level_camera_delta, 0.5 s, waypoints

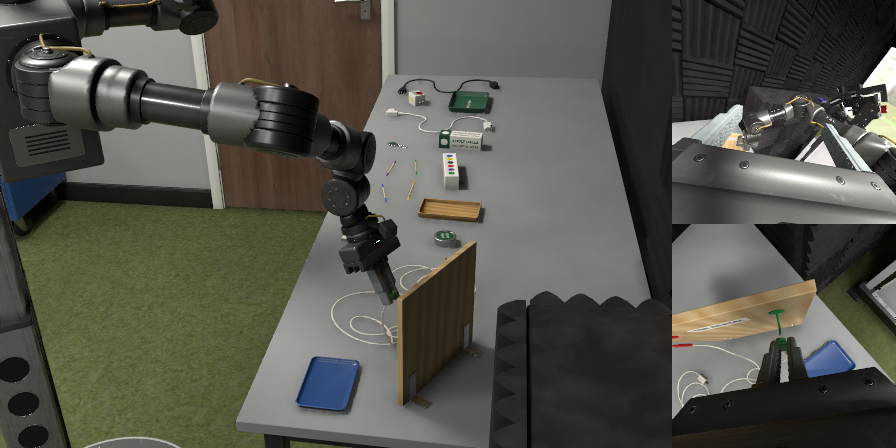R 61 837 1244, 34 90 -28, -63 0 -78, 11. L -227 336 1515, 60 7 -80, -78 -16 -60, 110. Camera 1039, -2 48 88, 100 4 0

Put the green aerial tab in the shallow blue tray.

R481499517495500494489 L500500500
